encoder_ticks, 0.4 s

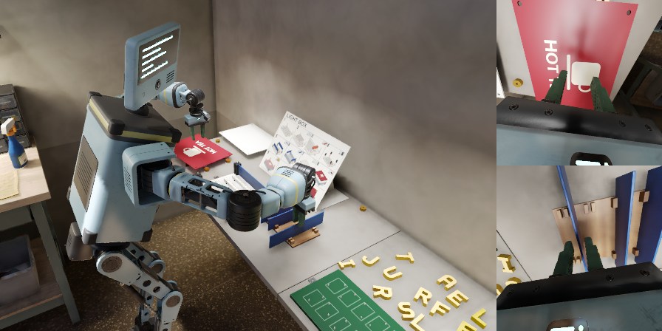R joints 107 67 -89 90 88 -86 21, 500 -457 936, 0 0 -100, -4 100 0, 21. L joints 115 59 -89 116 -88 92 -33, 440 283 990, 0 0 -100, -100 0 0, 41. Torso joints 443. Base. Camera -250 -1293 1842, 46 73 -51, 85 -53 1
3268,2816,1034,3076,3048,1065,2285,21,3352,2724,1031,3371,1048,3093,1669,41,443,0,0,2048

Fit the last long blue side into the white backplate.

3241,2813,1030,3071,3038,1095,2284,21,3352,2724,1031,3371,1048,3093,1669,41,443,0,0,2048
